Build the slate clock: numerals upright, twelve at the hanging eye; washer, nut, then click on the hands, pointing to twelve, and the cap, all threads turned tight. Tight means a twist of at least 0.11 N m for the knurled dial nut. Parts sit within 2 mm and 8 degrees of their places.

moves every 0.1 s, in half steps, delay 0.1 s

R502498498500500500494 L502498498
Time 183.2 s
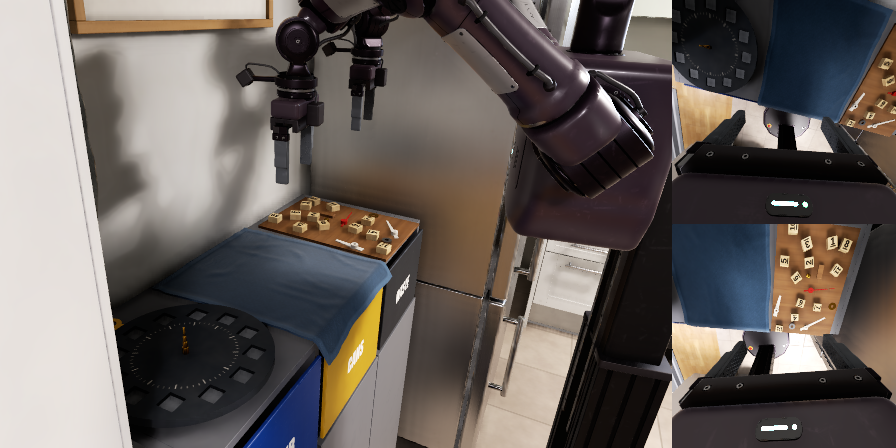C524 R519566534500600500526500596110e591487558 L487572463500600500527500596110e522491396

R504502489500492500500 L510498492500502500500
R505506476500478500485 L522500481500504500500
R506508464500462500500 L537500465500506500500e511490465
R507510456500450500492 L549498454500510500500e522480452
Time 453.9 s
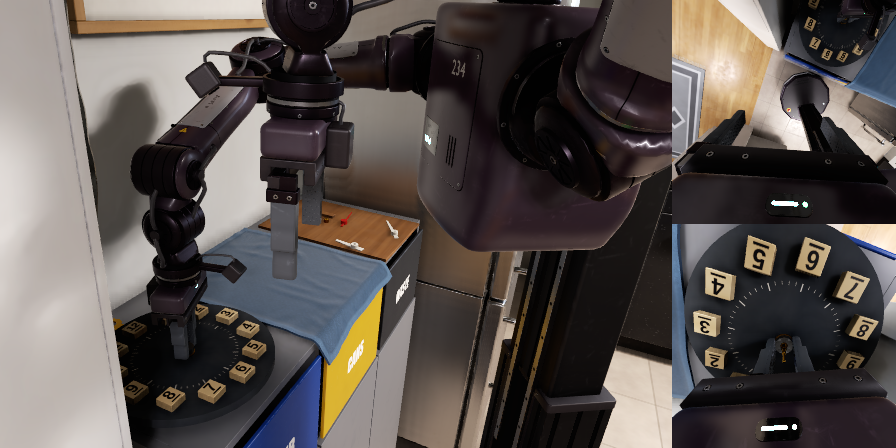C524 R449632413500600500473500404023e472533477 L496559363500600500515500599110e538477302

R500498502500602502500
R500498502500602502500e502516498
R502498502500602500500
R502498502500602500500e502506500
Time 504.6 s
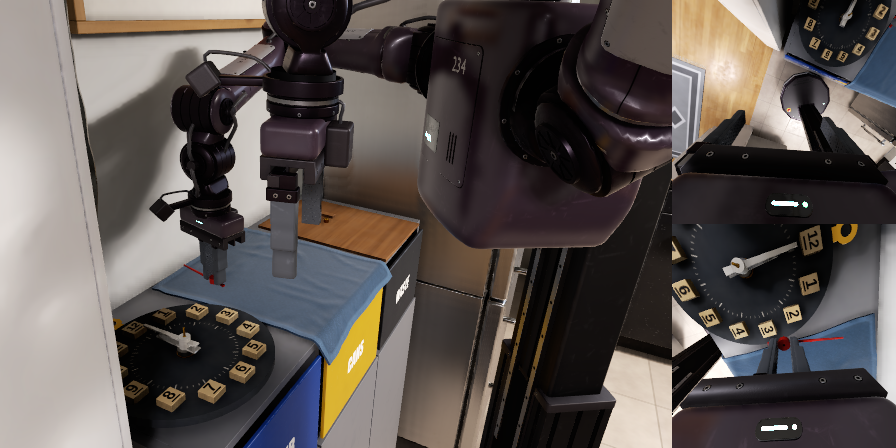C524 R453616436500600501418500557017e478520499 L496559364500600500515500599110e538477302

R484496401498474500500e466494403
R485498415498480500500e476502419
R490502435498488500500e485506432
R494510456498494502500e491506451
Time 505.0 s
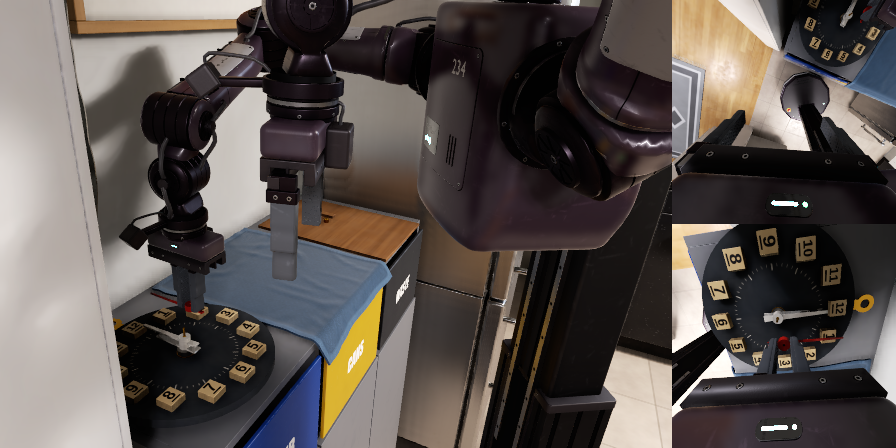C524 R449616417501600500410500544017e472519481 L496559363500600500515500599110e538477302

R497516478500496502500e495514468
R500510492
hold
hold
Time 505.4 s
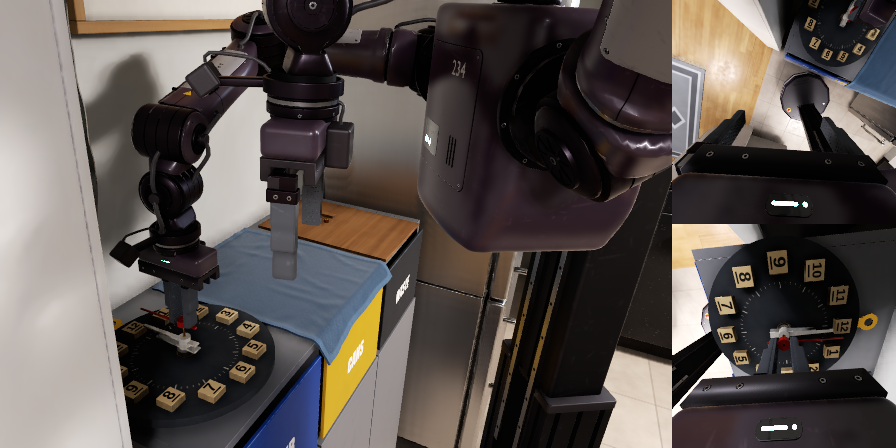C524 R449618413500600500409500542017e472521477 L496559363500600500515500599110e538477302

hold
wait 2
R501498504
R501498506
hold
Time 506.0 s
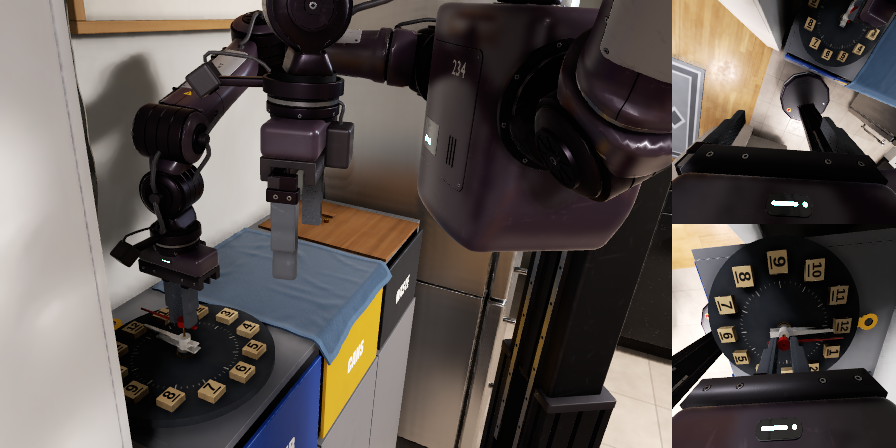C524 R449618413500600500409500542017e472521478 L496559363500600500515500599110e538477302

hold
hold
R502506500
R502510498
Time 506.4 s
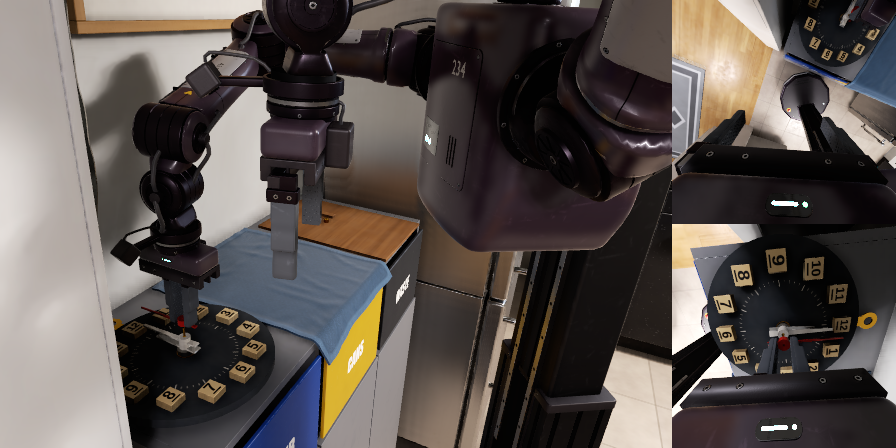C524 R449619414500600500409500542017e472521478 L496559363500600500515500599110e538477302

R502510498
R502506500
R502504502
hold
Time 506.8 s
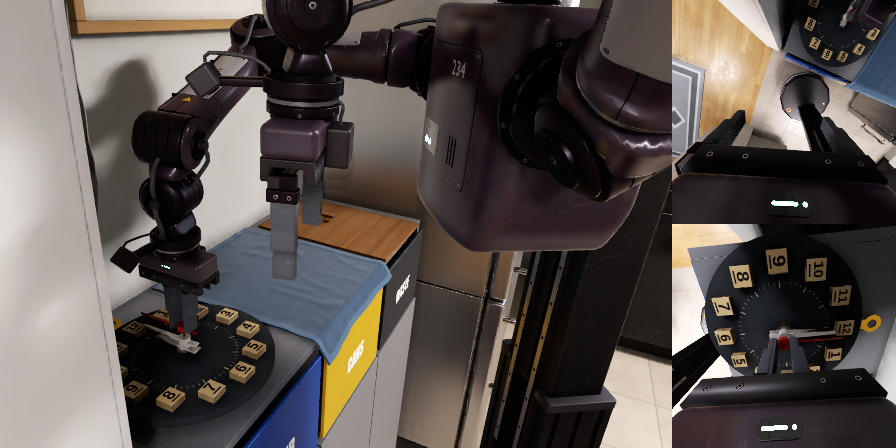C524 R449621413500600500409500542017e472522477 L496559363500600500515500599110e538477302

hold
R502498502500502500500
hold
hold
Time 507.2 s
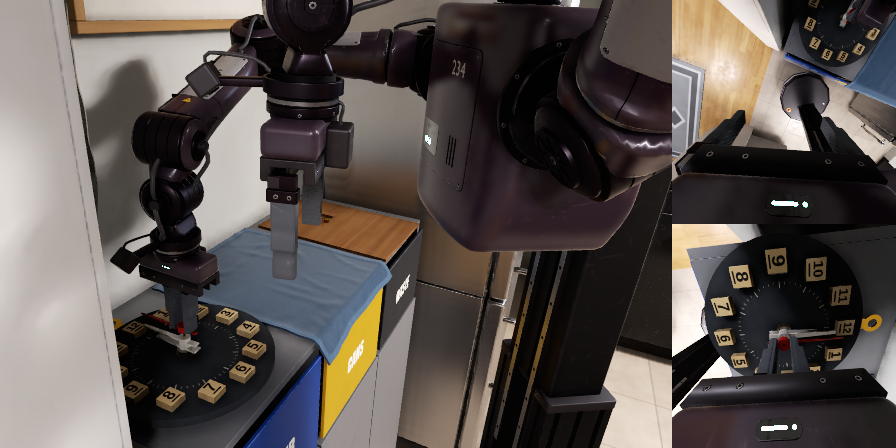C524 R449621413500600500410500543017e472522477 L496559363500600500515500599110e538477302

R502506502
R502512502500498500500
R502510502
R502506502
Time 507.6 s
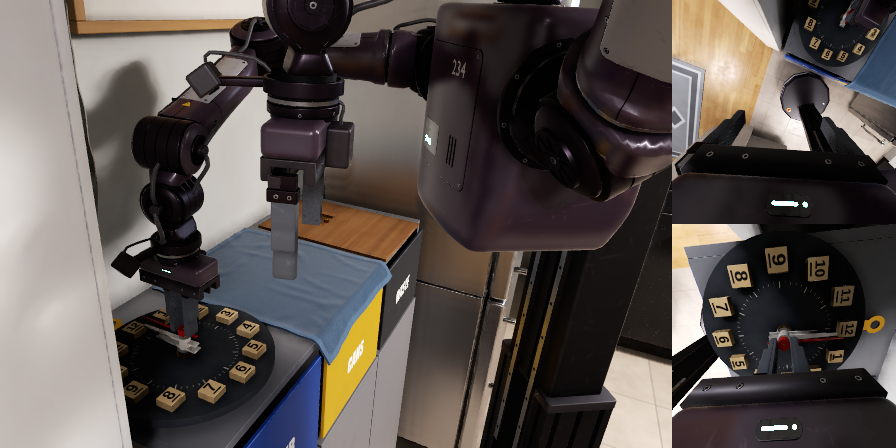C524 R449623413500600500409500542017e472524477 L496559363500600500515500599110e538477302

R502504502
R502504502
R502506502
R502512502
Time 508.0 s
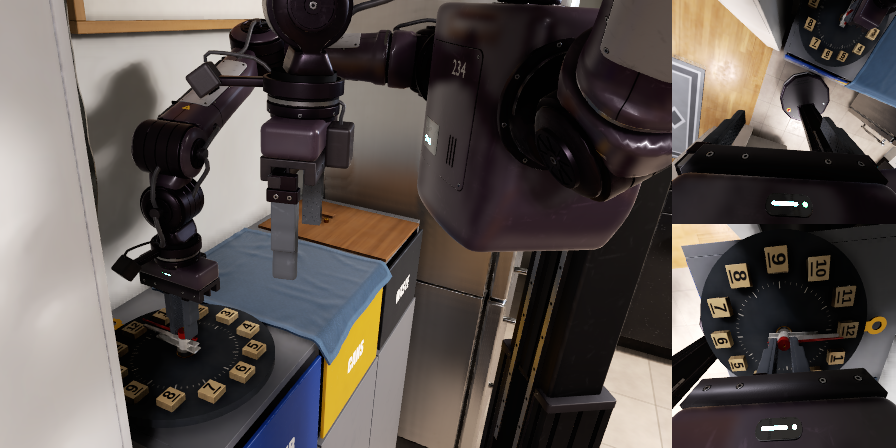C524 R449623413500600500409500542017e472524476 L496559363500600500515500599110e538477302

R502516502
R503520503
hold
hold
R502512502
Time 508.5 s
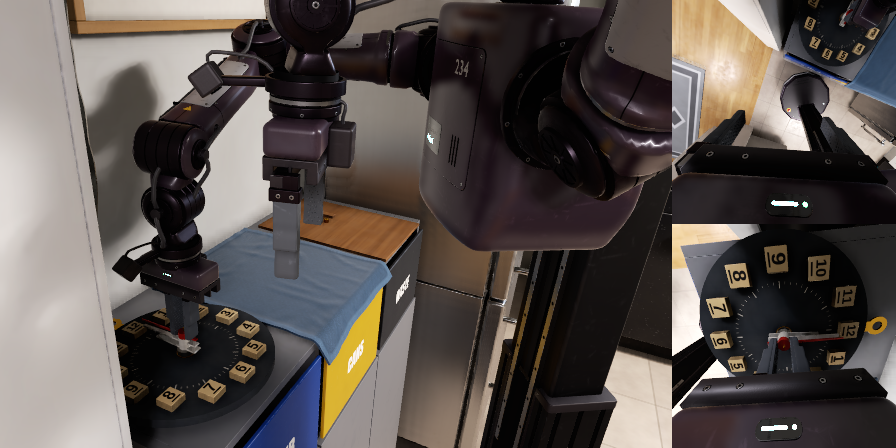C524 R449624413500600500409500542017e472524476 L496559363500600500515500599110e538477302

R502504502
R502500502
R502496502
R502494502
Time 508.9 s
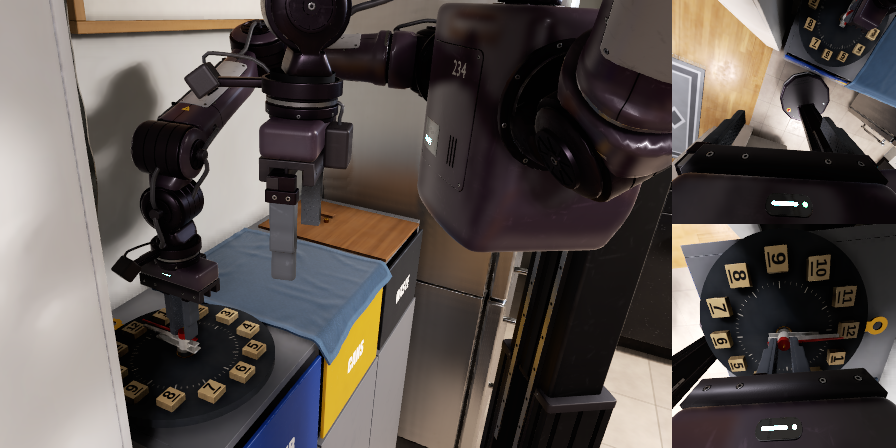C524 R449624413500600501409500542017e472524477 L495559363500600500515500599110e538478302

hold
hold
R502496502
R502498502500500500510
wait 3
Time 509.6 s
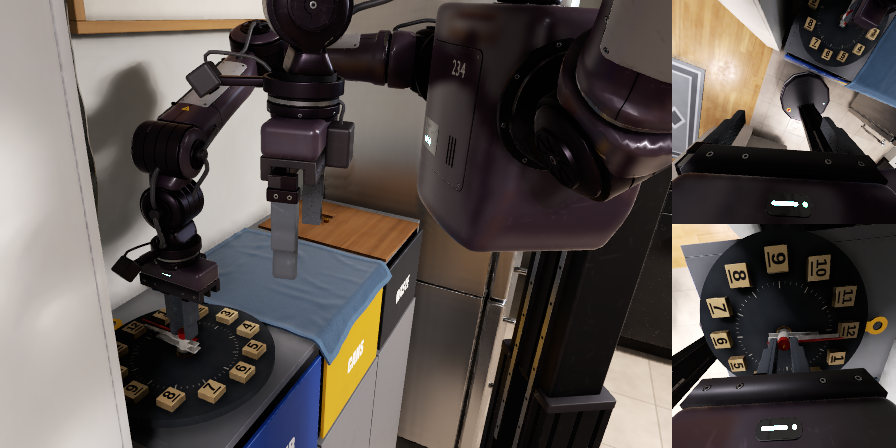C524 R449624413500600500409500542022e472524477 L496559363500600500515500599110e538477302

R502498502
R502482502
R503462505
R506456525e504472528
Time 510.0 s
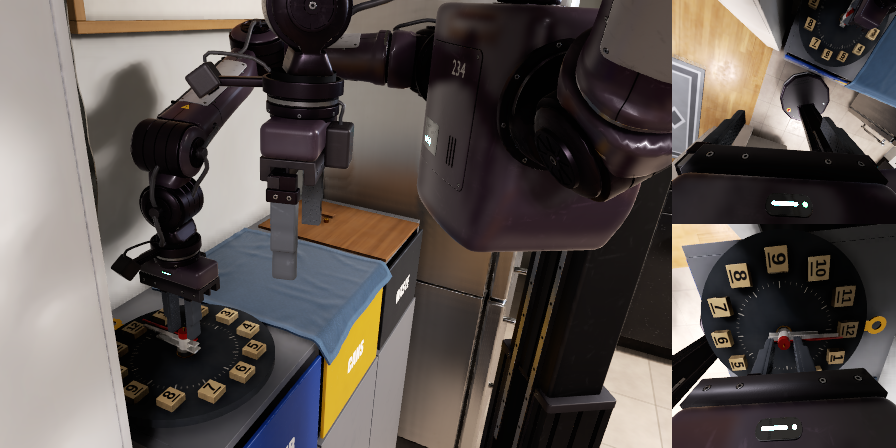C524 R449621413500600500409500542027e472522478 L496559363500600500515500599110e538477302

R512460553e510458543
R516476580500498500500e517462568
R519492602e527476584
R522504616e535494595
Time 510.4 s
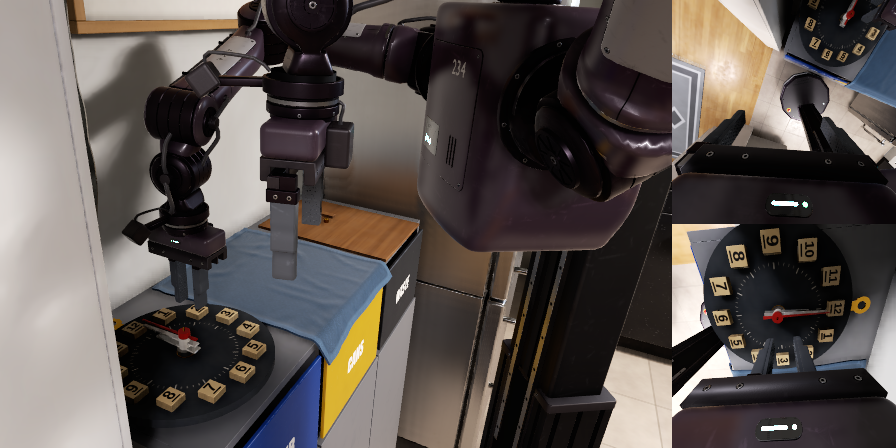C524 R451614426500600500409500541027e476515493 L496559363500600500515500599110e538478302

R523506620500498498500e544502599
R523506622e554502597
R523506620500498500500e564512594
R522504618e570512587
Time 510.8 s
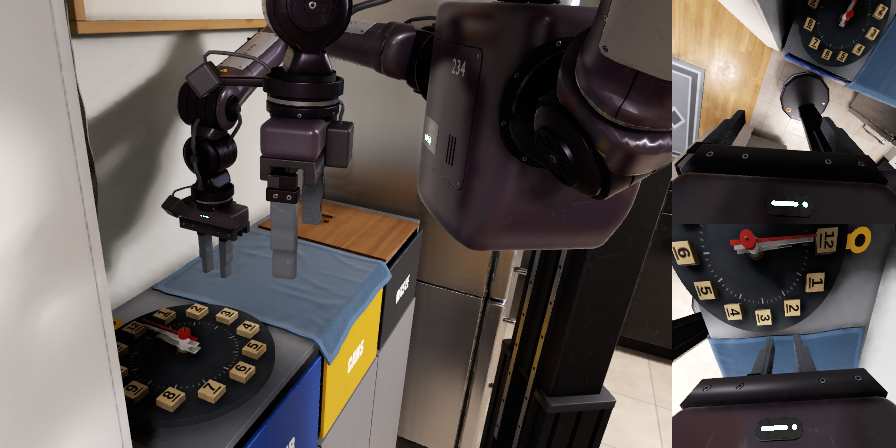C524 R456616453500600500409500540027e489516516 L496559364500600500515500599110e538477302

R524506620500498500500e577510577
R524506620
R526506619502498500500
R532504618
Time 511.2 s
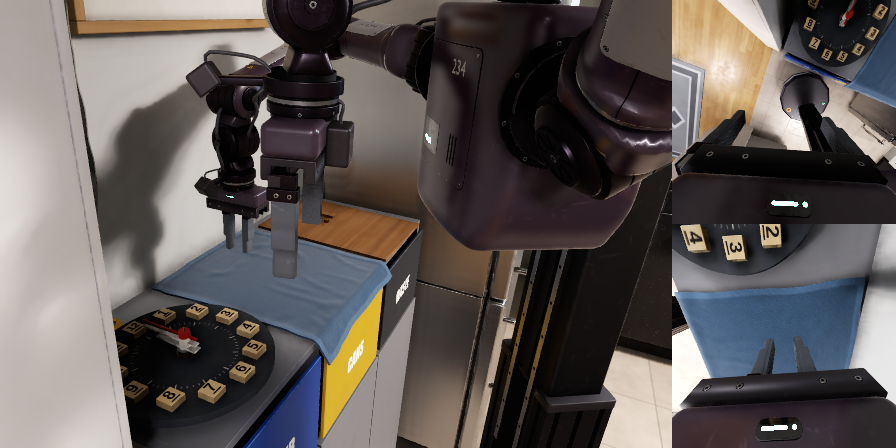C524 R461617480500600499408500539027e508519533 L496559364500600500515500599110e538477302

R538504617502498500500
R546506613500498500500
R549504608500498502500
R554504607
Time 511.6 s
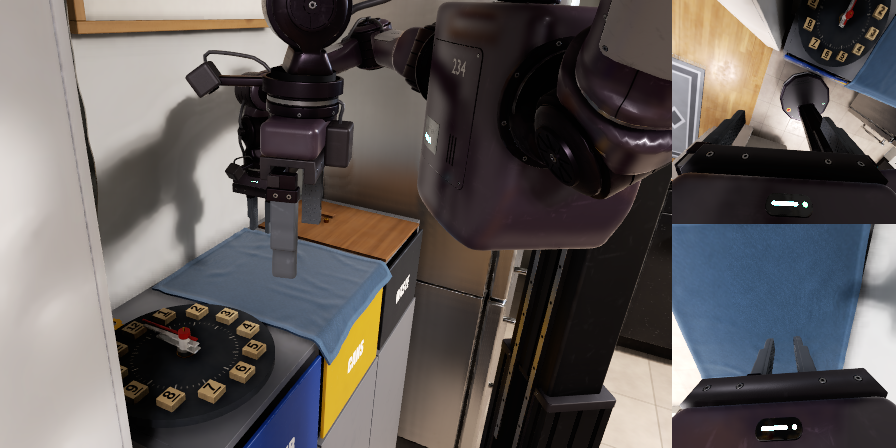C524 R469619506500600499407500538027e533525542 L496559364500600500515500599110e538477302

R558506606502498500500
R560506605e583504504
R562504605502498500500e571492499
R562504605e563482496
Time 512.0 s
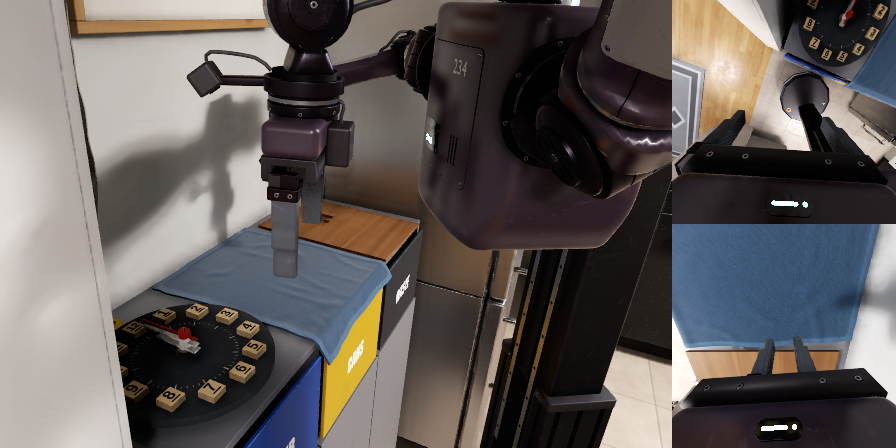C524 R480620527500600500407500537027e549528543 L496559364500600500515500599110e538478302

R560504604500498500500
R559508598500498500500
R553512591
R546522576502498500500
